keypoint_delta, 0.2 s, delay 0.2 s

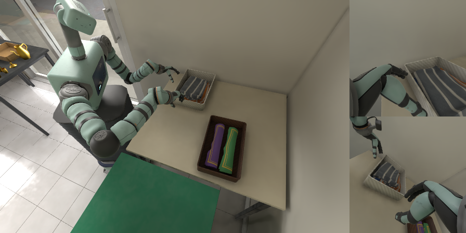R -30 656 597, 12 98 13, 71 -18 68, 38, tips 13 14 105, 18 65 105, 3 64 105. L -43 735 914, 61 74 -26, -39 0 -92, 81, tips 13 11 103, 18 -89 104, 3 -90 105. Base. Camera 838, -5 79 61, 100 7 0

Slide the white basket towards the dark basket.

R498500494502498502497500495t500500500i500500500m500500500 L497551496516491503506492507t500500500i500499500m500500500 B500500500
